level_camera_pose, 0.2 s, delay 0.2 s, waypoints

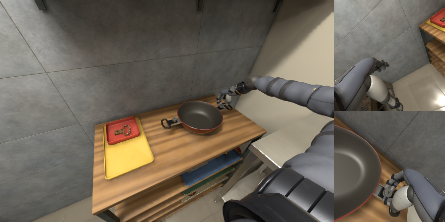R 340 436 595, 0 100 0, -41 0 91, 16, tips 14 30 124, 24 61 125, 6 62 124, -9 40 59, -21 40 53. L -535 271 -19, 0 100 0, 45 0 -89, 96, tips 15 12 123, 21 -106 124, 4 -106 125, -13 -107 122, -28 -104 102. Base. Head -27 39. Camera 529, 0 63 78, 100 0 0
R585609399500600500459500591016t500500500i500500500m500500500r500500500l500500500 L366568245500600500545500411096t500500500i500500500m500500500r500500500l500500500 B500500500 E500500

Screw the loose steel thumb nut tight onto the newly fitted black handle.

R585609399500600500512500599002t503514496i498492497m500495498r500501499l500501498 L366568245500600500546500411096
